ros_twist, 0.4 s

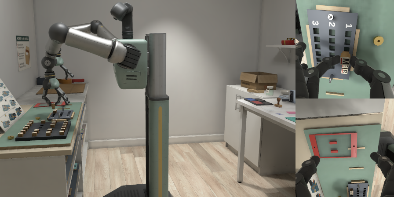R 511 -411 202, -1 -1 -100, -100 -1 1, 100, tips 0 -59 145, 23 101 130, 0 58 147, -23 102 129. L 490 -3 102, -6 2 -100, 100 0 -6, 13, tips 0 17 144, 23 -79 145, 0 -14 146, -23 -83 143. Base. Camera 216 1772 454, -15 -97 -19, -99 16 0

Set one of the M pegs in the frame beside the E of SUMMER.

right_twist: {linear: {x: 0.000, y: 0.000, z: 0.000}, angular: {x: 0.00, y: 0.00, z: 0.00}}
right_gripper: {position: 0.100}
right_thumb: {thumb_x: 0.000, thumb_y: 0.000, thumb_z: 0.000}
right_index: {index_x: 0.000, index_y: 0.000, index_z: 0.000}
right_middle: {middle_x: 0.000, middle_y: 0.000, middle_z: 0.000}
right_ring: {ring_x: 0.000, ring_y: 0.000, ring_z: 0.000}
left_twist: {linear: {x: 0.005, y: -0.059, z: -0.066}, angular: {x: 0.00, y: 0.00, z: 0.00}}
left_gripper: {position: 0.000}
left_thumb: {thumb_x: 0.000, thumb_y: 0.000, thumb_z: 0.000}
left_index: {index_x: 0.000, index_y: 0.002, index_z: 0.000}
left_middle: {middle_x: 0.000, middle_y: 0.000, middle_z: 0.000}
left_ring: {ring_x: 0.000, ring_y: 0.006, ring_z: 0.002}
cmd_vel: {linear: {x: 0.000, y: 0.000}, angular: {z: 0.000}}
